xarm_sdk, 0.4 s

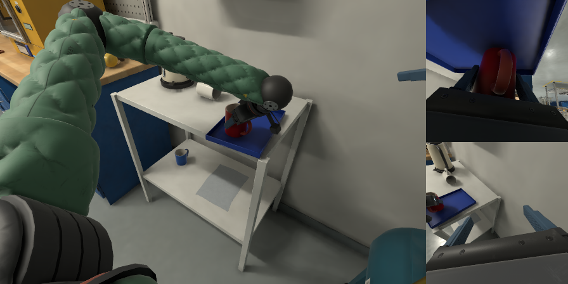R 796 -62 294, 62 64 -46, 78 -54 31, 110. L 668 337 58, 23 60 -76, -93 36 0, 77. Camera 132 52 453, 63 46 -63, 59 -81 0
right.set_servo_cartesian([795.6, -61.6, 294.0, 145.7, -56.1, 85.2])
right.set_gripper_position(850)
left.set_servo_cartesian([667.7, 337.3, 58.3, -179.8, 40.3, -110.9])
left.set_gripper_position(591)

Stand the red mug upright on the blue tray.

right.set_servo_cartesian([795.6, -61.5, 294.0, 145.5, -56.1, 85.3])
left.set_servo_cartesian([667.5, 337.0, 53.2, -179.8, 40.4, -110.9])
left.set_gripper_position(514)
